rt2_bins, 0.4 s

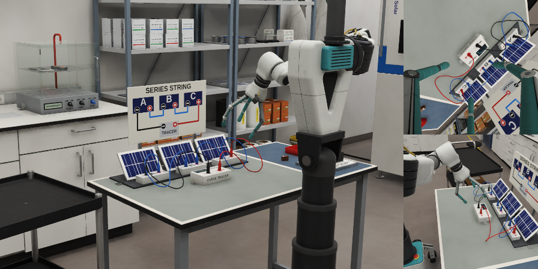R 522 -214 225, 48 6 -88, 86 17 48, 119, tips 0 -65 200, 57 33 199, -57 33 199. Base. Camera -960 1460 687, 69 -69 -22, -70 -71 1

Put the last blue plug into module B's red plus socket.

0 121 127 132 129 129 128 82 128 128 128 128 128 128 128 128 128 128 128 128
